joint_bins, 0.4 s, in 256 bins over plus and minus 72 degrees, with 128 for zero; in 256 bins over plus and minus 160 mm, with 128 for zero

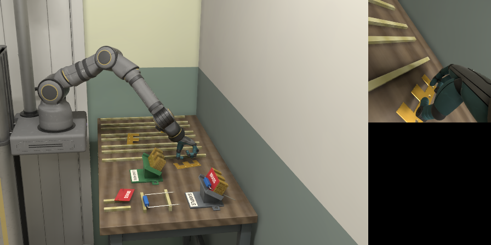R joints 13 53 -23 85 -102 -39 81, 563 -202 871, 0 -2 -100, 97 23 -1, 18, tips 14 18 90, 14 60 91, 5 37 62. Torso joints 590. Base. Camera 230 -1742 1626, 19 92 -36, 98 -19 3

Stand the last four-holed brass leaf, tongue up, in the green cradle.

128 130 130 129 133 133 125 57 128 128 128 128 128 128 128 128 128 128 128 128 128
